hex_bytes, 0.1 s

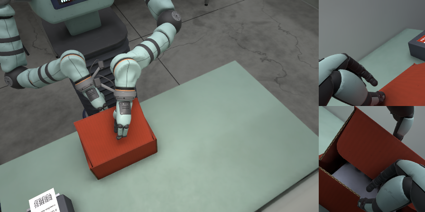R -195 670 448, 23 97 0, 42 -11 -90, 7, tips 13 25 105, 12 54 106, 6 36 62. L -144 624 339, -33 92 -20, -33 9 94, 6, tips 13 -27 104, 13 -53 105, 6 -37 62. Base. Camera 800, -2 82 58, 100 2 0

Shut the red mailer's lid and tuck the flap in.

800800800800800800E64800800800800800800800800800800800800800800800D49800800800800800800800800800800800800
